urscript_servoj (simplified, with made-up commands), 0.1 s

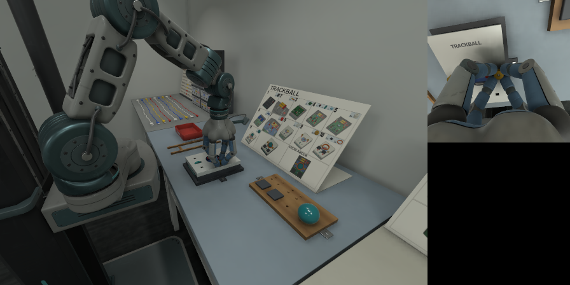R joints 102 -120 24 108 0 49 160, 383 -48 864, -1 0 -100, -79 -61 1, 15, tips 0 -17 158, 17 0 158, 0 17 158, -17 0 157. Torso joints 552. Base. Camera 122 -572 1224, 37 81 -45, 90 -43 -2
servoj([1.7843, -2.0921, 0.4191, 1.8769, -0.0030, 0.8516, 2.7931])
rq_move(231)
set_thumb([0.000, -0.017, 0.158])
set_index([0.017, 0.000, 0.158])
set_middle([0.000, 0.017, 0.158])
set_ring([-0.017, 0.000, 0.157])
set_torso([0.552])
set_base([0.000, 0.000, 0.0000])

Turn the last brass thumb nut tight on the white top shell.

servoj([1.7662, -2.0696, 0.4058, 1.8906, -0.0122, 0.8506, 2.3603])
rq_move(222)
set_thumb([0.000, -0.021, 0.158])
set_index([0.021, 0.000, 0.158])
set_middle([0.000, 0.021, 0.158])
set_ring([-0.021, 0.000, 0.157])
set_torso([0.551])
set_base([0.000, 0.000, 0.0005])
